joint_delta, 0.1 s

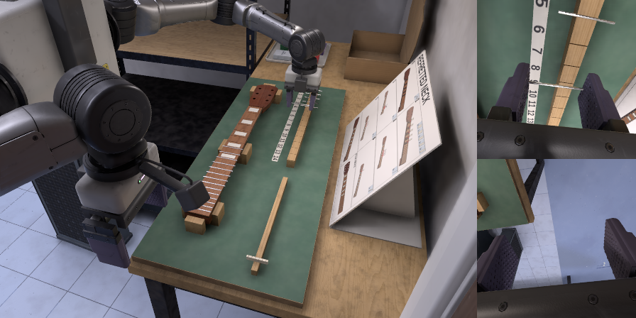R joints 117 68 -101 129 -74 94 -119, 380 -300 274, 0 0 -100, 0 -100 0, 94. L joints 74 65 -82 101 82 -85 -55, 500 397 88, 0 0 -100, 100 -2 0, 54. Torso joints 336. Base. Camera 606 -572 638, -23 75 -62, 96 29 -1

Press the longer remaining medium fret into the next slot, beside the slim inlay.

L494496504589491486591489 B500500500
